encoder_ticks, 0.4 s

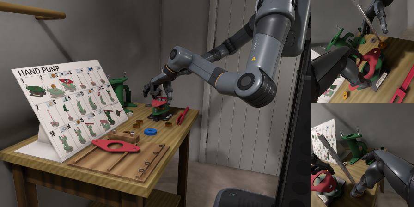R joints 41 48 -70 97 60 -13 61, 567 13 71, -19 75 -64, 97 24 -1, 96, tips 17 -13 122, 29 106 123, 6 107 125, -18 107 121. L joints 1 35 -33 124 10 -72 29, 482 155 72, 0 6 -100, -96 29 2, 48, tips 17 -2 124, 27 -89 125, 6 -44 73, -13 -41 66. Torso joints 652. Base. Camera 98 1086 326, 39 -88 -26, -91 -41 1
2515,2590,1253,3157,2725,1895,2747,96,17,-13,122,29,106,123,6,107,125,-18,107,121,2059,2449,1672,3461,2167,1232,2374,48,17,-2,124,27,-89,125,6,-44,73,-13,-41,66,652,0,0,2048

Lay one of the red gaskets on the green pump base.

2515,2590,1252,3157,2726,1895,2747,96,17,-13,122,29,106,124,6,107,125,-18,107,121,2058,2447,1667,3454,2161,1238,2374,47,17,-3,124,28,-88,125,6,-44,73,-13,-41,65,652,0,0,2048
